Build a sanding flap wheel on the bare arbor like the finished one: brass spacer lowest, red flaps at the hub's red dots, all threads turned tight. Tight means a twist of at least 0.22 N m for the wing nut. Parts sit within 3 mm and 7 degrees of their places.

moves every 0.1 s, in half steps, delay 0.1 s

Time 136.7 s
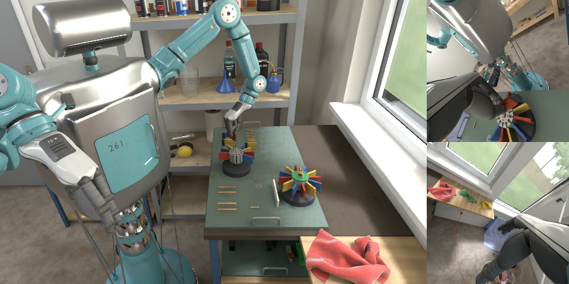C531 R444581336500600500581500441096t515488623i521606624m504606625e379578315 L513642497498600500584502555000t515462624i517446626m507455563e509530511

L510506418498566501500e531532467
L509530438498548501500e535546476
L505544458498532501500e535556484
L503544476497518499500e526552499
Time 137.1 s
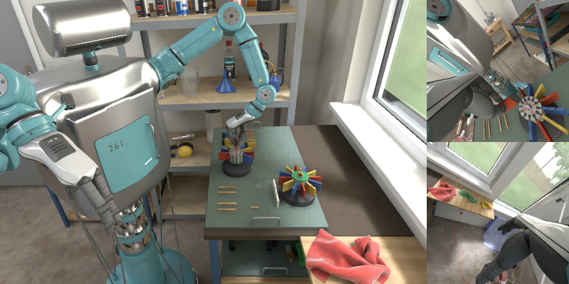C531 R444581336500600500581500441096t515488623i521606624m504606625e379578315 L515643479497600501600503509000t515462624i517446626m507455563e515536503

L502534492e515540511
L501520497e506522513
Le502514513
L500502500500500500500
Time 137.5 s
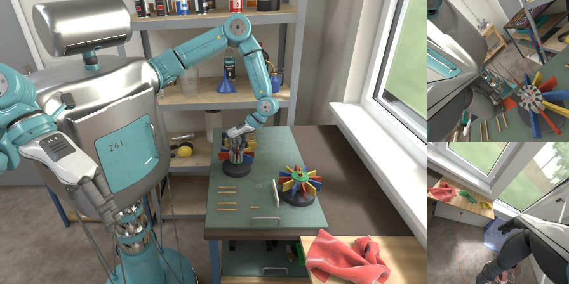C531 R444581336500600500581500441096t515488623i521606624m504606625e379578315 L515650476497600500600503501000t515462624i517446626m507455563e519545504

hold
hold
L500502500499496503500
L499506498502492506500
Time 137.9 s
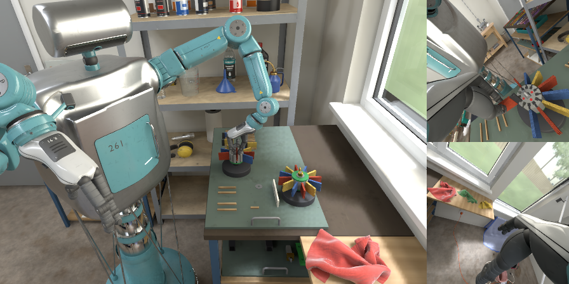C531 R444581336500600500581500441096t515488623i521606624m504606625e379578315 L515651476497600500600503500000t515462624i517446626m507455563e519546505

L499508498
L499506498
L499504498t503490497
hold
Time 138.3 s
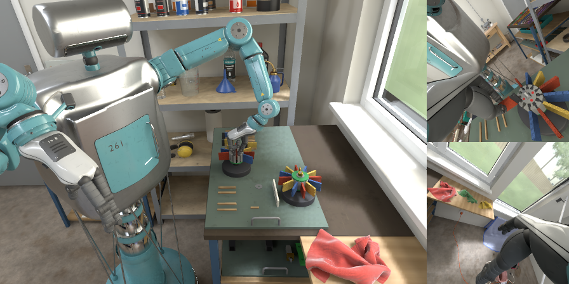C531 R444581336500600500581500441096t515488623i521606624m504606625e379578315 L515652476494600501600506504000t515462624i517446626m507455563e520547504

L503502501
hold
L503502501
L502502499
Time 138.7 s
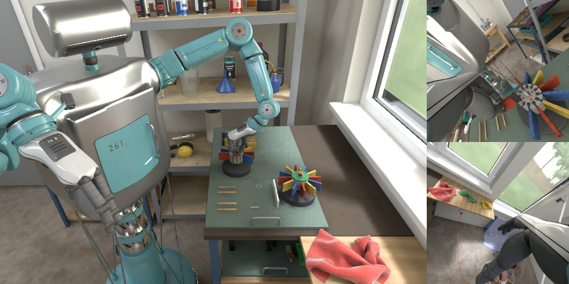C531 R444581336500600500581500441096t515488623i521606624m504606625e379578315 L515652476494600501600506504000t516462624i517446626m507455563e520548504

L500502500
L498502501
L498502501
L498504501
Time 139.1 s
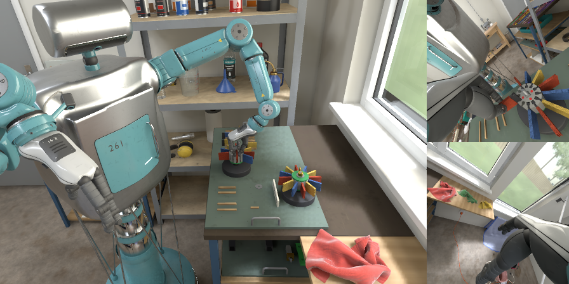C531 R444581336500600500581500441096t515488623i521606624m504606625e379578315 L515653476494600501600506504000t516462624i517446626m507455563e520548504

hold
hold
hold
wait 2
L500510500
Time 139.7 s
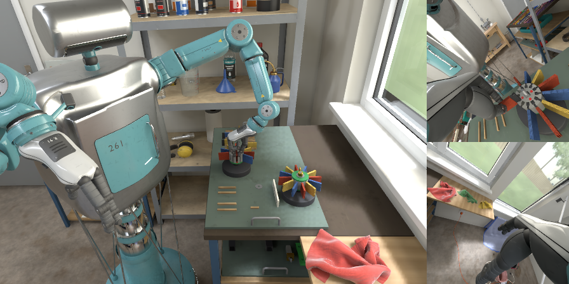C531 R444581336500600500581500441096t515488623i521606624m504606625e379578315 L515653476494600501600506504000t516462624i517446626m507455563e520548504

L500520500498500501500
L500526500
L500526500
L500524500
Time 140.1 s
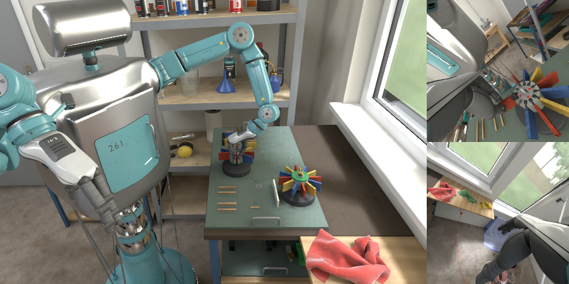C531 R444581336500600500581500441096t515488623i521606624m504606625e379578315 L515657476494600500600506504000t516462624i517446626m507455563e521551503

L500520500t502493498i501508497
L500512500t501498499i500503499
Lt500501500i500499500
Lt500501500i500499500
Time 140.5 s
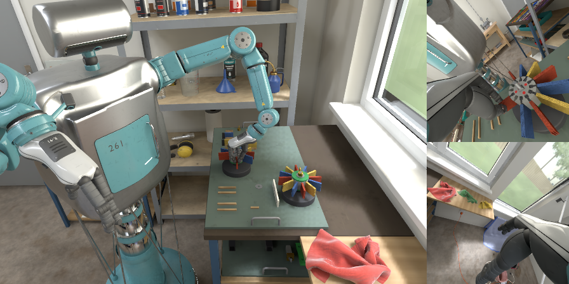C531 R444581336500600500581500441096t515488623i521606624m504606625e379578315 L515661476494600500600506504000t516463624i517446626m507455563e522554502

Lt500501500i500498500
Lt500502500i500498500
Lt500505500i499493500m500500502
hold
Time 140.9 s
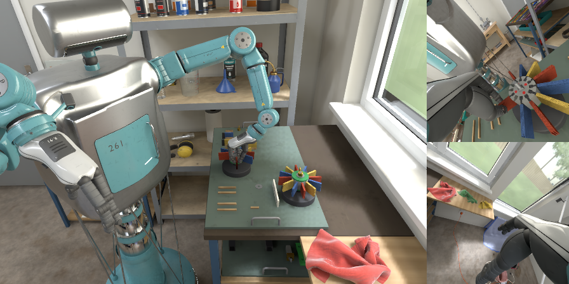C531 R444581336500600500581500441096t515488623i521606624m504606625e379578315 L515661476494600500600506504000t516465624i517444626m507455563e522554502

Lt500502500i499496499m500501507
Lm500501504
Lm500502505
L500494500m500501504
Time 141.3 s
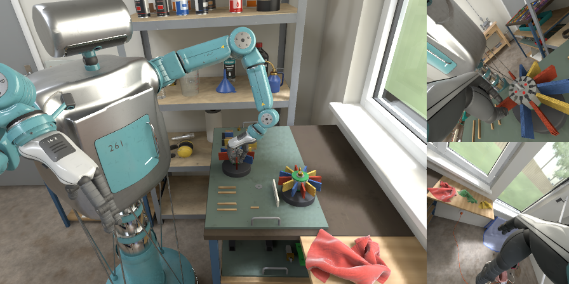C531 R444581336500600500581500441096t515488623i521606624m504606625e379578315 L515661476494600500600506504006t516468624i516438625m507456568e522554502

L500486500
L500476500m500500502
L501468502m500499502
L503458508500494500500
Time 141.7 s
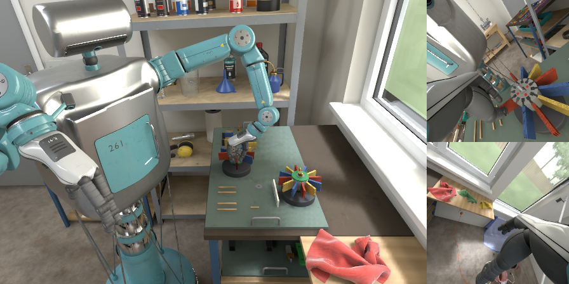C531 R444581336500600500581500441096t515488623i521606624m504606625e379578315 L515658476494600500600506504005t516468624i516438625m507458572e521552503

L509450520500484500500
L518458544501466497500
L526476567501448497500
L537502589501430497500
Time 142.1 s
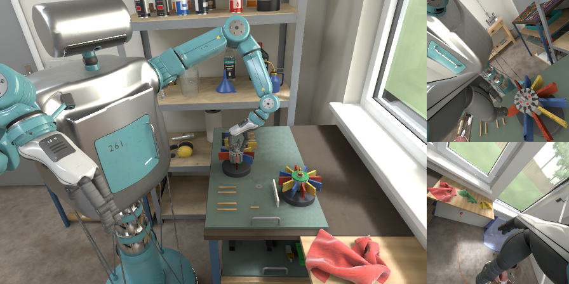C531 R444581336500600500581500441096t515488623i521606624m504606625e379578315 L517649481495600499598505517006t516468624i516438625m507457574e517546512

L541522603502420499500
L544536608502416499500
L544542608503414498500
L544542608505414497500
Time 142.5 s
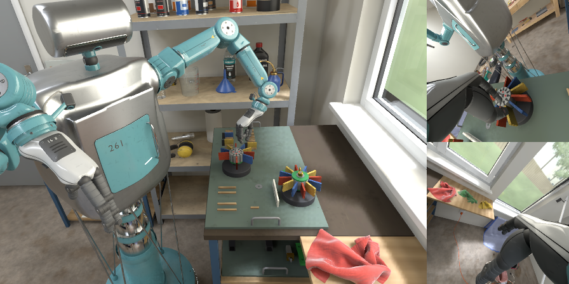C531 R444581336500600500581500441096t515488623i521606624m504606625e379578315 L526652501497600497574504568006t516468624i516438625m507457574e507551533

L543542606505418497500
L539546592504430499500
L530550572504444499500
L519546545503464498500
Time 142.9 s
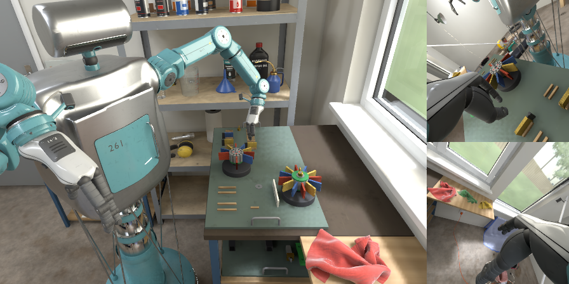C531 R444581336500600500581500441096t515488623i521606624m504606625e379578315 L536661523499600498523502597006t516468624i516438625m507457574e501560542

L507536522502482499500
L503520508
L501508502
hold
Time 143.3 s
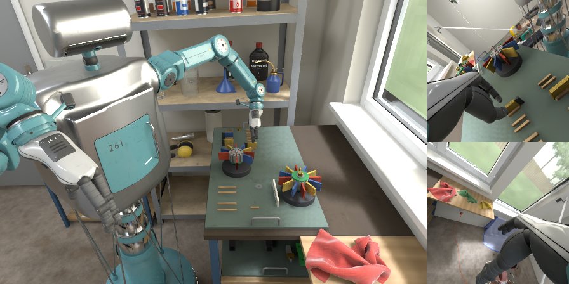C531 R444581336500600500581500441096t515488623i521606624m504606625e379578315 L539669529500600499505501600006t516468624i516438625m507457574e500567545

hold
hold
L500510500
L500520500
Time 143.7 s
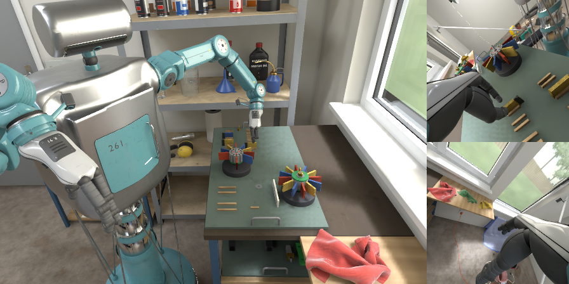C531 R444581336500600500581500441096t515488623i521606624m504606625e379578315 L539669529500600500505500600006t516468624i516438625m507457574e500567545

L500524500
L500522500502500499500t500498500i500501500
L500514500t500495500i500503500
hold
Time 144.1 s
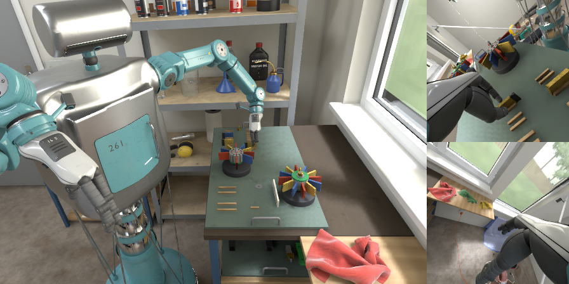C531 R444581336500600500581500441096t515488623i521606624m504606625e379578315 L538674529500600500505500600004t516467624i516438625m507457574e499572546

Lt499496500i500504500
Lt499496500i500504500
Lt499496500i500504500
Lt500496500i500504500
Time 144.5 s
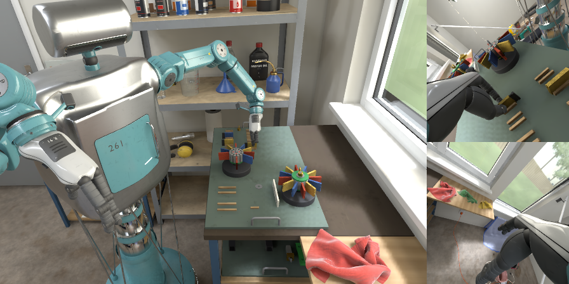C531 R444581336500600500581500441096t515488623i521606624m504606625e379578315 L539674529500600500505499600000t515462624i516443625m507457574e499573546

Lt500498499i500502499
Lt501494497i501506497m500500498
Lt502490496i502509496m500500497
Lt501491497m500500497
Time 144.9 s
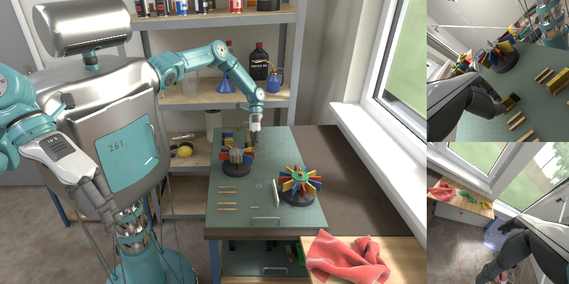C531 R444581336500600500581500441096t515488623i521606624m504606625e379578315 L539674529500600501505499600000t515461624i516444625m507457573e499573546

L500496500m500500497
L500490500m500500497
L500482500m500500497
L499474498
